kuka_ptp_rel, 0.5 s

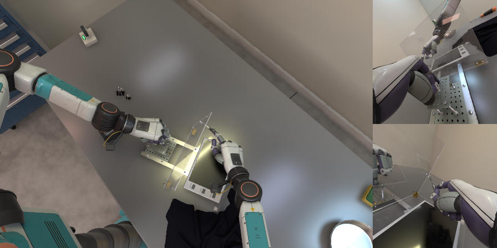R joints 73 42 -105 86 -12 16 112, 534 -31 55, -9 57 -81, 71 61 35, 0, tips 33 78 94, 29 112 115, 5 29 74, -8 26 68, -19 29 65. L joints 65 66 -100 126 17 -19 56, 410 101 71, 17 -30 -94, -66 67 -34, 0, tips 22 -44 80, 18 -49 119, 6 -36 87, -9 -31 78, -20 -32 71. Torso joints 496. Camera 362 -181 886, 18 32 -93, 76 -64 -8

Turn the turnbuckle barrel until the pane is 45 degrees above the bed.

R: PTP_REL {A1 0.10, A2 2.10, A3 -0.32, A4 2.75, A5 -0.06, A6 -0.75, A7 -0.43}
R: SET_index({index_x 0.6, index_y 0.9, index_z -0.2})
L: SET_index({index_x -0.9, index_y -0.7, index_z 0.1})
